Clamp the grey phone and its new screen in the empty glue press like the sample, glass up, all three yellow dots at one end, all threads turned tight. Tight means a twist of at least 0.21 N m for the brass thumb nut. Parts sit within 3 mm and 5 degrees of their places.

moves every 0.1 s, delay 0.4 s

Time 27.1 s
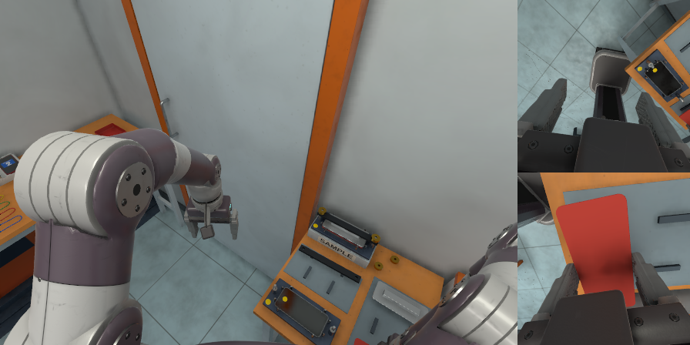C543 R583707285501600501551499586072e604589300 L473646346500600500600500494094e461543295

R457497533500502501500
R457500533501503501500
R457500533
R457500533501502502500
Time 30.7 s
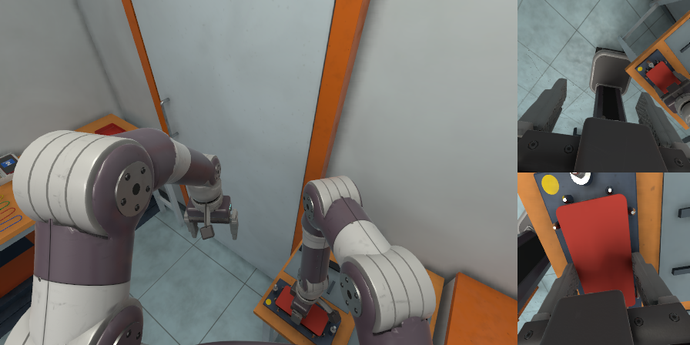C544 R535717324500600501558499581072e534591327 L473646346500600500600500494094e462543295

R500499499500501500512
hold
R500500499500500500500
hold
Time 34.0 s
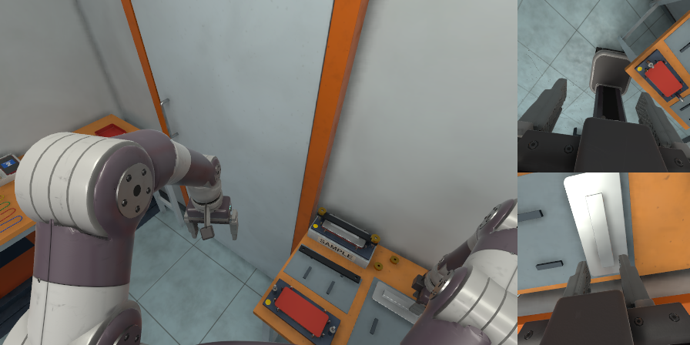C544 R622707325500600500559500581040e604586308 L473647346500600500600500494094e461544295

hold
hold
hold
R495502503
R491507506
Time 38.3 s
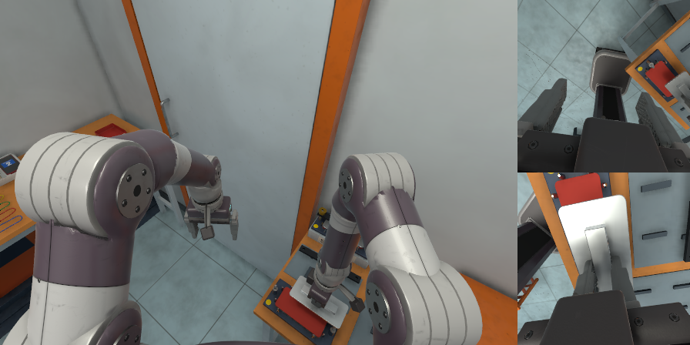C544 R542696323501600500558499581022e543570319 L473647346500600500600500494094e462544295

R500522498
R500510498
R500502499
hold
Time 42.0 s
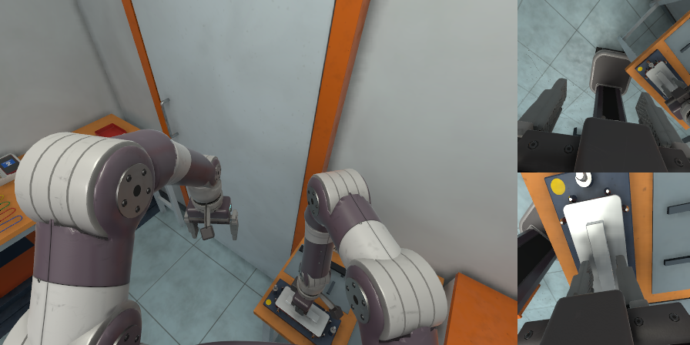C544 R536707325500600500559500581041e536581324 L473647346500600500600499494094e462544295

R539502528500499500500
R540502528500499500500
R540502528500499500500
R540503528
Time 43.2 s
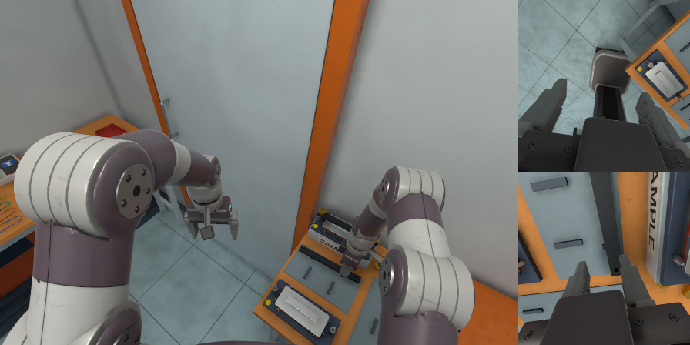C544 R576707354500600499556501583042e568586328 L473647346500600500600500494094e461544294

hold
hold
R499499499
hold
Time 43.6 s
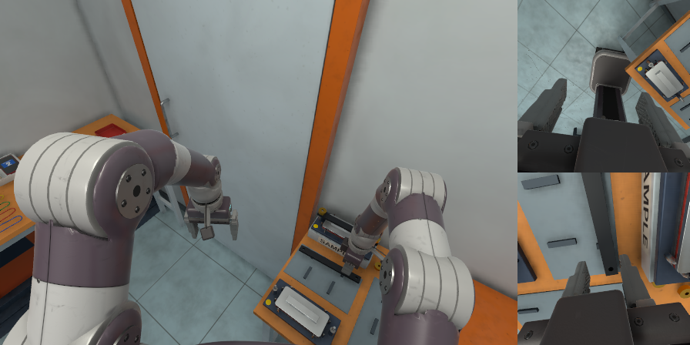C544 R577707355500600500556500583042e570587328 L473647346500600500600500494094e462544294

hold
R495502503
R489506507
R483511511
R479514515501499500500
R478517516
R480518514501499500500
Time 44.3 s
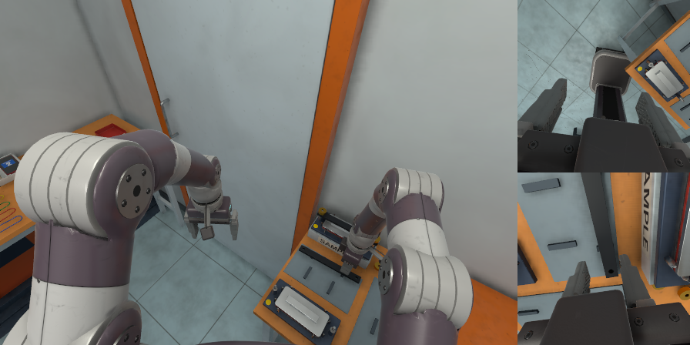C544 R575708356500600500556500583042e569587329 L473647346500600500600500494094e461544295

R487518509
R493516504
R497512500
R499508499
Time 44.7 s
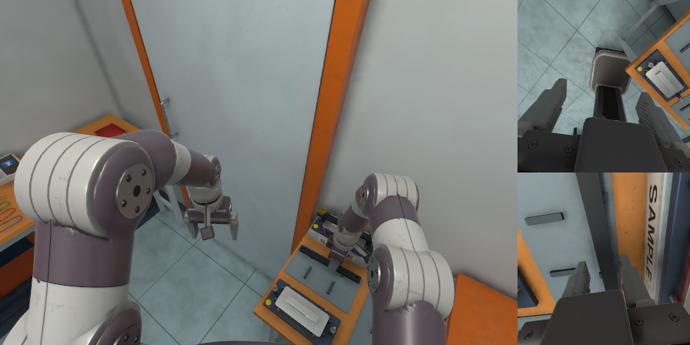C544 R566715363500600500555500584042e562596333 L473647346500600500600500494094e462544294

R500504499
hold
R500499499
hold
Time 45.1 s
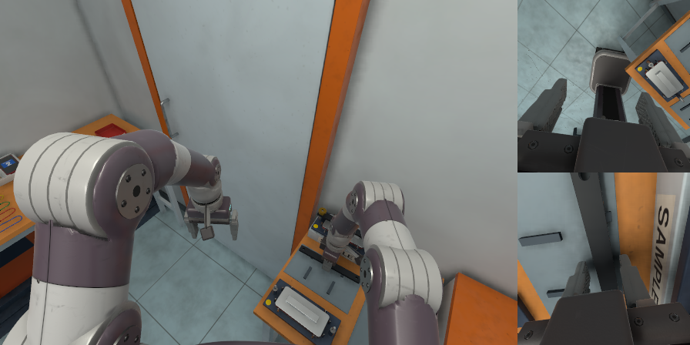C544 R564721364500600500555500584042e560601335 L473647346500600500600500494094e462544294

R500499499500500500474
hold
hold
hold
hold
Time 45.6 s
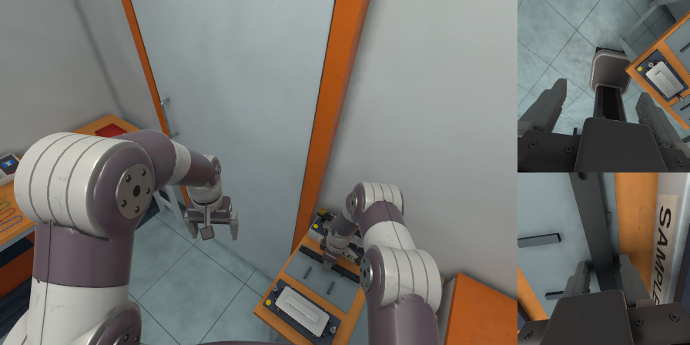C544 R564722364500600500555500584038e561602335 L473647346500600500600500494094e462544294

hold
R499492500500500500490
R499483499
R498472497
R495465492
R488462484
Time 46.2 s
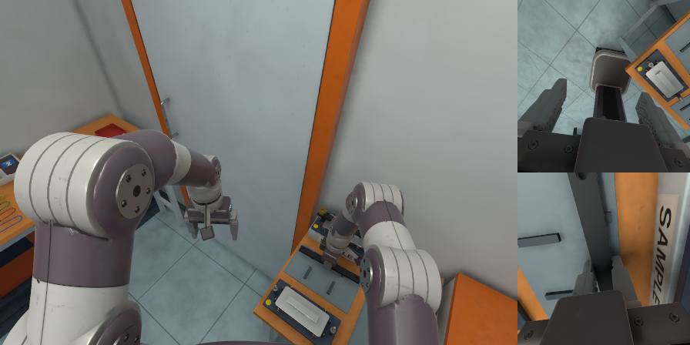C544 R564722364500600500555500584024e561602335 L473647346500600500600500494094e462544294

R481466474500501500500
R475477466
R471488461499502500500
R470495459
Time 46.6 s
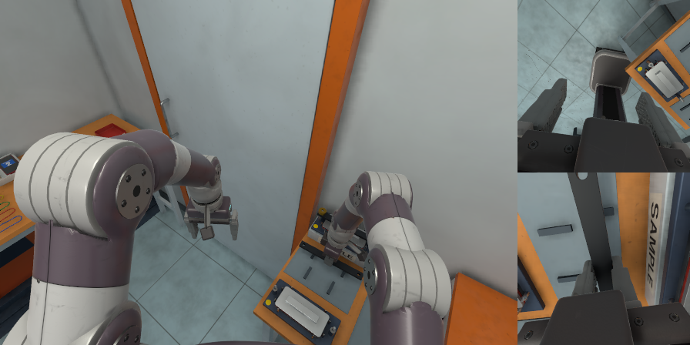C544 R562708361500600501554499584024e559588331 L473647346500600500600500494094e461544294

R470498459
R470499458500501501500
R470499459500502501500
R474500463e476499489 Le500500502
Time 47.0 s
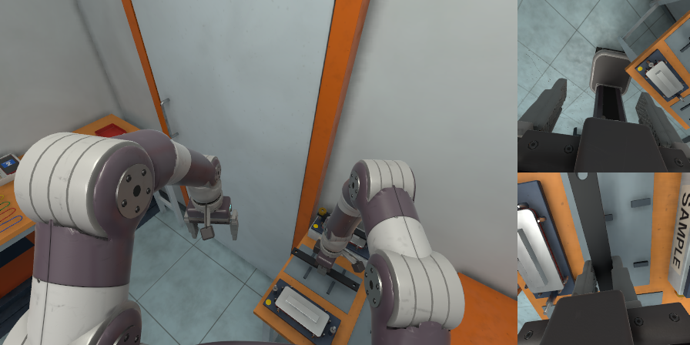C544 R552702348501600501556499583024e553580327 L473647346500600500600500494094e462544295

R479502468499501499500e477502490
R486507478e485507494 Le500499500
R493511489e491511500
R498508497
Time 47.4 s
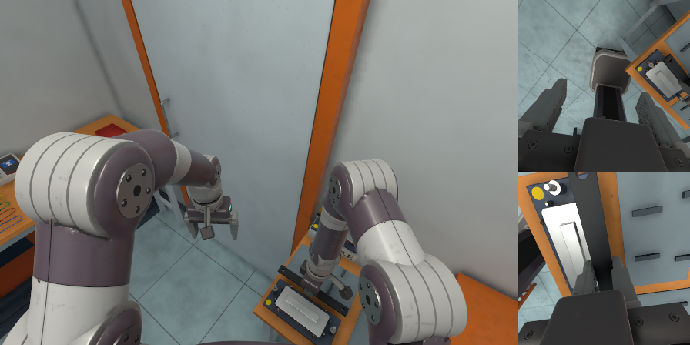C544 R540702331500600501558499582024e543576323 L473647346500600500600500494094e462544295

hold
R500499498
hold
hold
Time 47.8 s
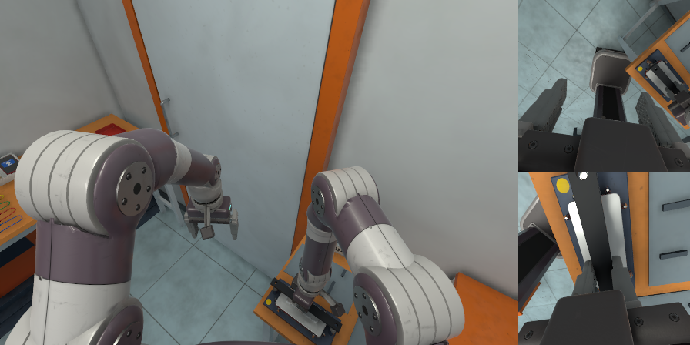C544 R535705324501600500558500581024e536579321 L473647346500600500600500494094e462543295

R500501499
R499503499500500501500
R499504498
R500504499
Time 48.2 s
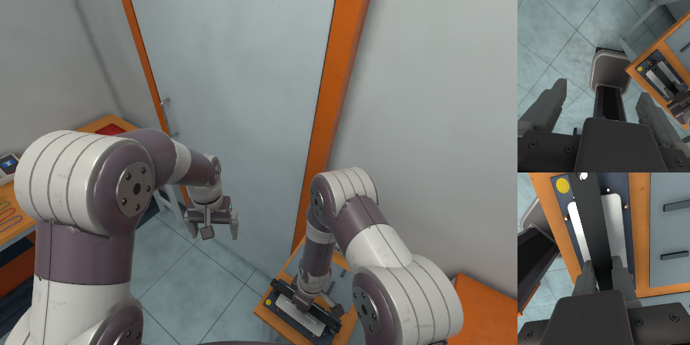C544 R535706323501600500558500581024e535580321 L473647346500600500600500494094e462543295

R500504499
R500504499
R500504499
R500504499
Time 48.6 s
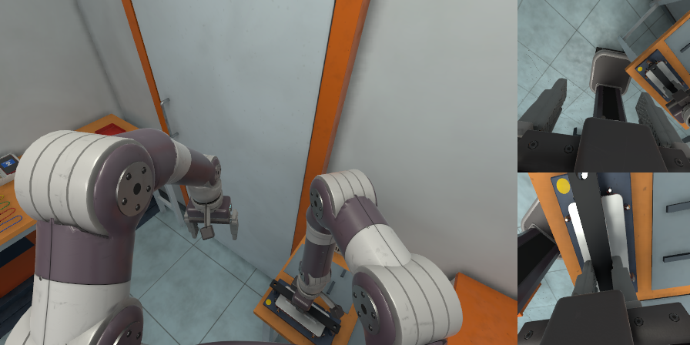C544 R535707323500600500558500581024e535581321 L473647346500600500600500494094e462543295

R500504499
R500504499
R500504499
R500504498
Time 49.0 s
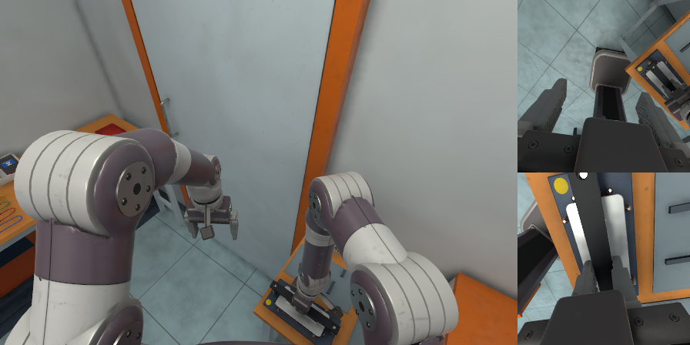C544 R535710323500600500559500581024e535583322 L473647346500600500600500494094e462543295

R500503498
R500502499
R500501499
R500500499500500500511
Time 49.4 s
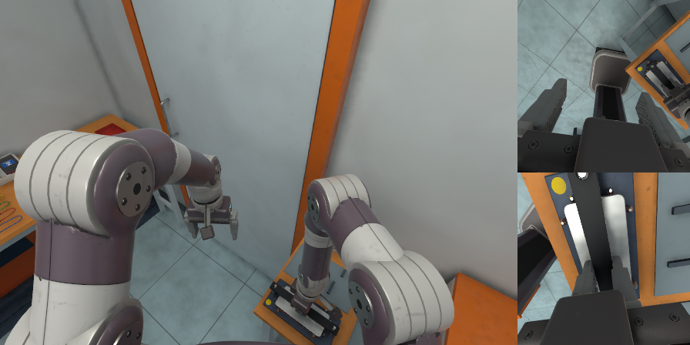C544 R535712323500600500559500581024e535586323 L473647346500600500600500494094e462543295

hold
hold
hold
hold
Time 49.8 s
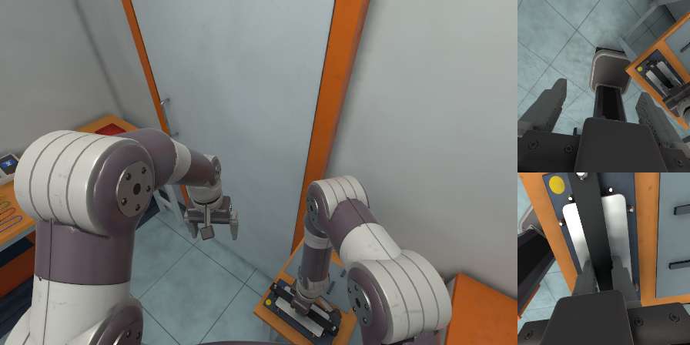C544 R535713323500600500559500581026e535587324 L473647346500600500600500494094e462543295

hold
R499492499
R500483500
R506477502
R514476505500501500512
R527484511500502500500
R538493516500503500500
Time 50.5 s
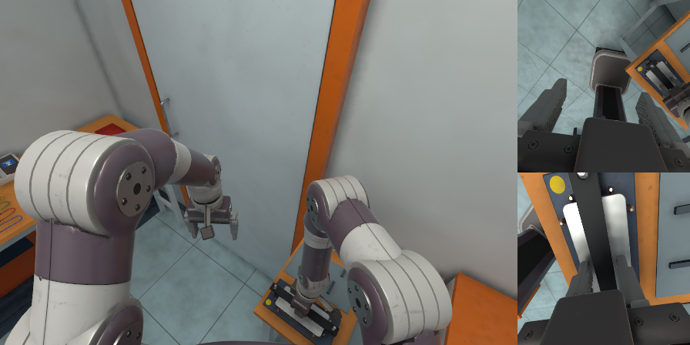C544 R534711323500600500559500581035e535584322 L473647346500600500600500494094e462543295

R545499518499503500500e539502496 Le500499500
R547500520500503499500e539503495
R547499520500503500500e538504498
R548499520500503500500e536505499
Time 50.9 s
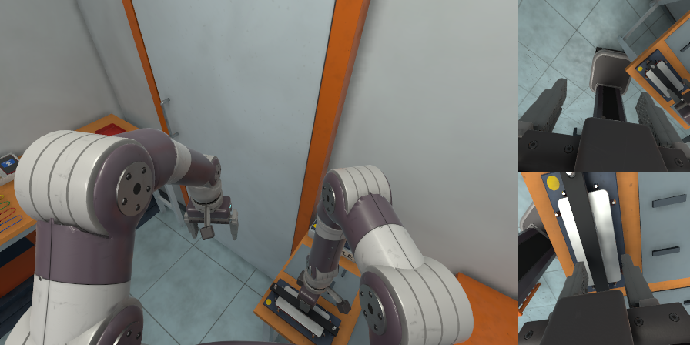C543 R543703327500600500560500580047e546577322 L473647346501600500600499494094e462543295

R548500520501503499500
R548500520502503499500
R548500521503504502500
R547500521505504505500
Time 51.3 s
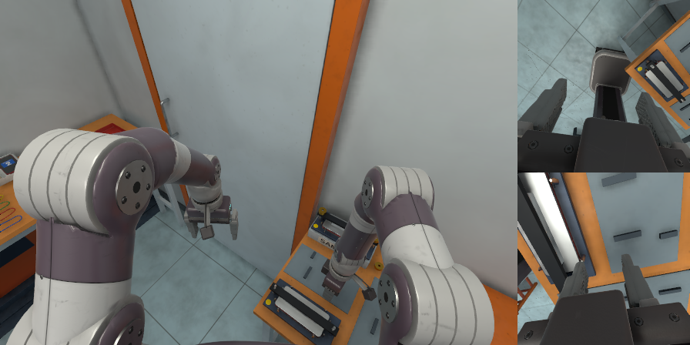C544 R562703336499600500564501577047e562579321 L473646346501600500600499494094e462543295

R547500521506503506500
R546500521506503505500
R544501520506503505500
R540503519505503504500
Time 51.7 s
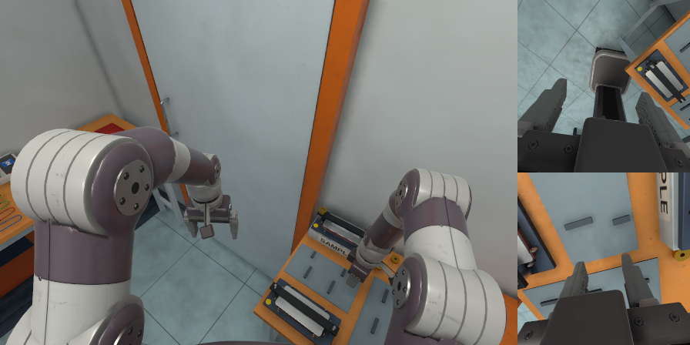C544 R580702344498600502567500574047e573580320 L473646346501600500600499494094e462543295

R531511514504503503500
R520518509503502501500
R510520505502501500500
R503517501
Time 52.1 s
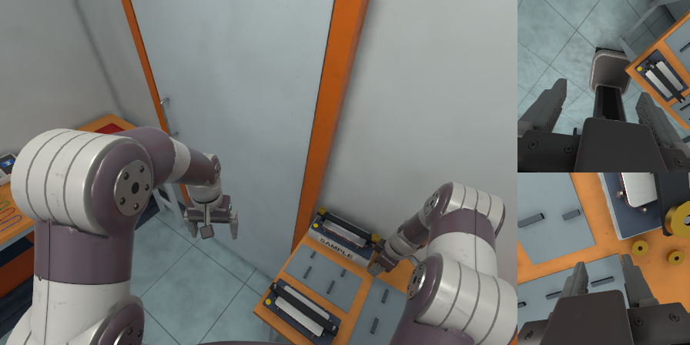C544 R599702353489599510570500572047e587587317 L473646346500600500600500494094e461543295

R500510499
hold
hold
hold
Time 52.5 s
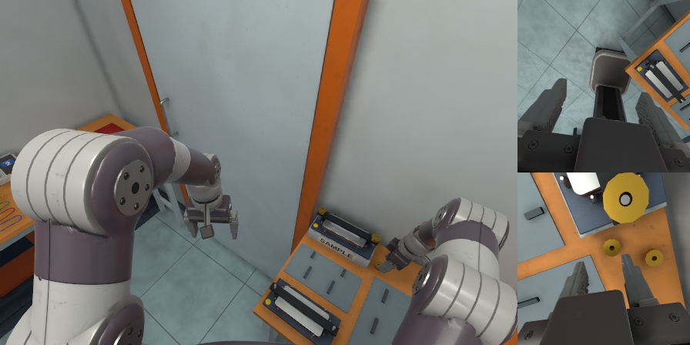C544 R610709358486598514572500570047e594597317 L473646346500600500600500494094e461543294

hold
R499505504
R500512508
R500518509
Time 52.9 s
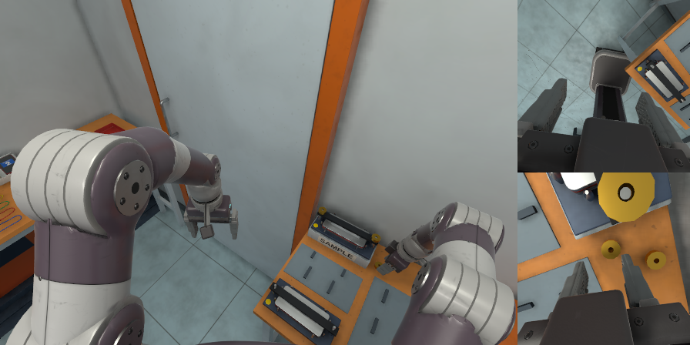C544 R610712358486598515572500569047e594599317 L473646346500600500600500494094e461543295

R498520508
R498516505
R498510502
R498504500
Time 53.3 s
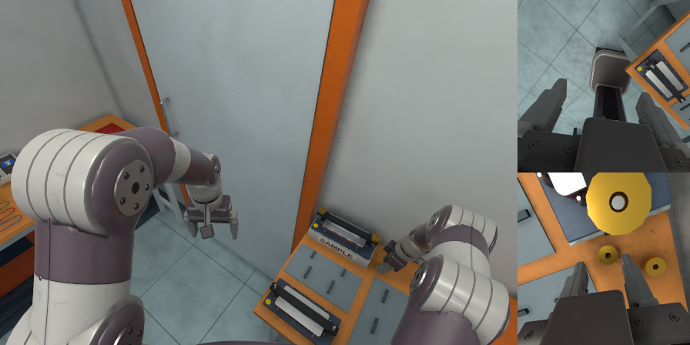C544 R610715360486598515572500570047e594603318 L473646346500600500600500494094e461543295

hold
R499499499
hold
R499499499500500500473
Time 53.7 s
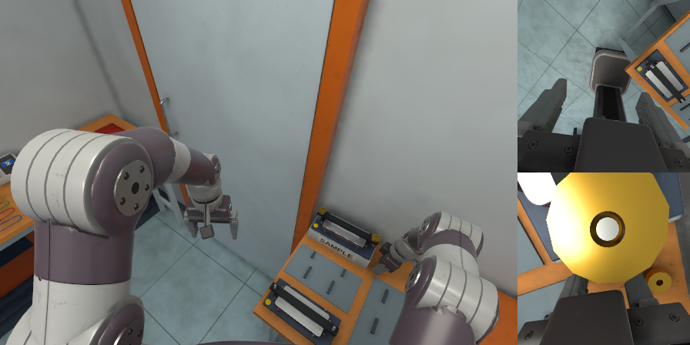C544 R610722363486598515572500570047e594611320 L473646346500600500600500494094e461543294

hold
hold
hold
hold
hold
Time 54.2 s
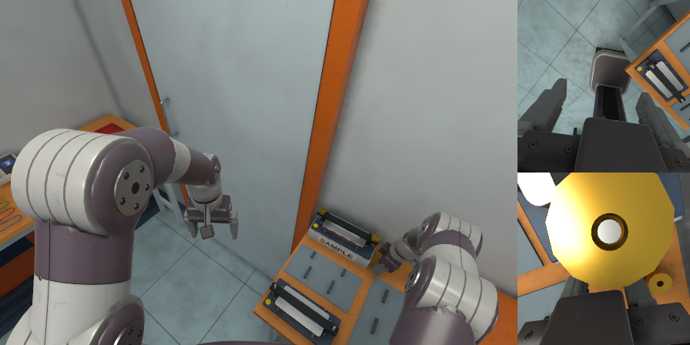C544 R610722363486598515572500569030e594611320 L473646346500600500600500494094e461543294

R499491499
R498482498
R495471493500497500500
R490466486500493500500
R482467478500488500500
R473472472500484500500
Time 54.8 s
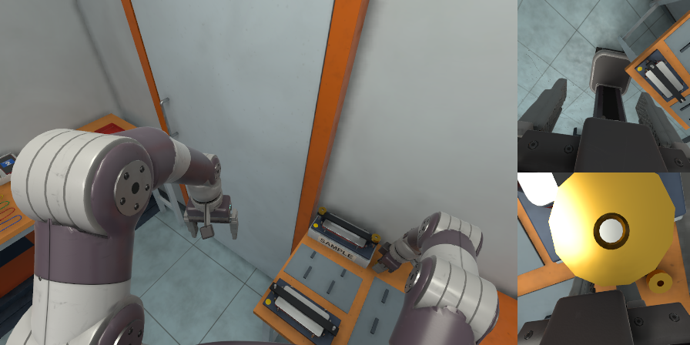C544 R610721362486598515572500569029e594610320 L473646346500600500600500494094e461543294

R463479474499483500500
R455486479499483501500
R448492486499483501500
R446496490499484500500
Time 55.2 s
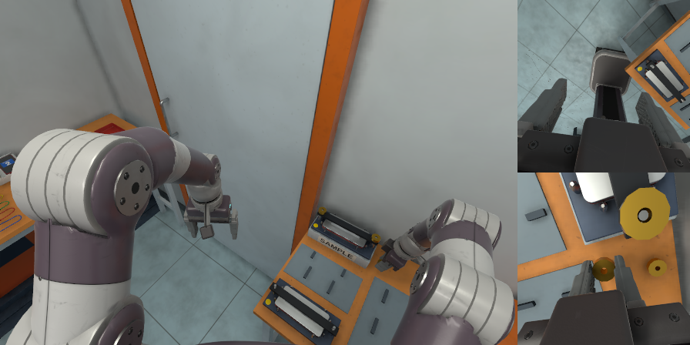C544 R606709357485598514565499576029e592596317 L473646346500600500600500494094e461543294

R446497492500485500500
R445497492500485501500
R445497492500485501500
R446497491500485501500
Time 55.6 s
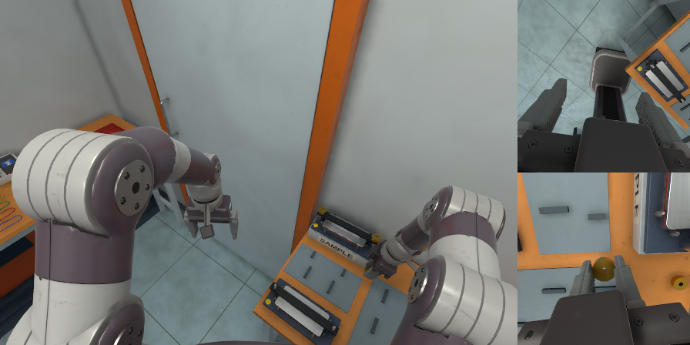C544 R585703348483598509542499591029e579584316 L473646346500600500600500494094e461543295

R446497492500485501500
R446497492500484501500
R446497492500484501500
R446497493500485501500
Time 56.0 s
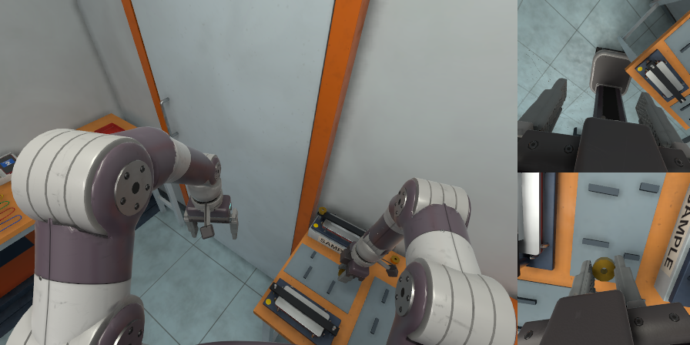C544 R562702345481598505522499598029e565582317 L473646346500600500600500494094e462543295

R446498492500485501500
R447498492500485501500
R450498493500486501500
R455498494500488501500e468501500
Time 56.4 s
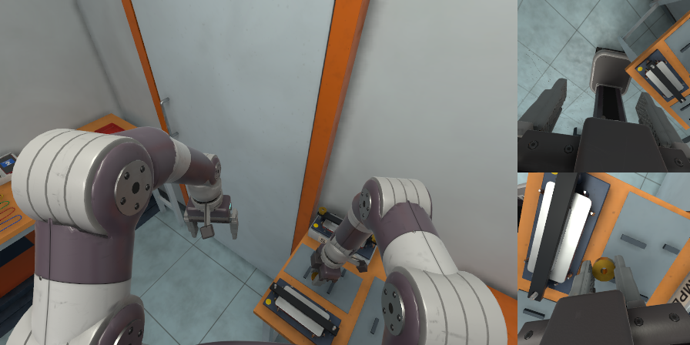C544 R543701342481598501502499600029e553581317 L473646346500600500600500494094e462543295

R467502496500491501500e476503502 Le500499502
R480505497500494501500
R491504498
R498500499
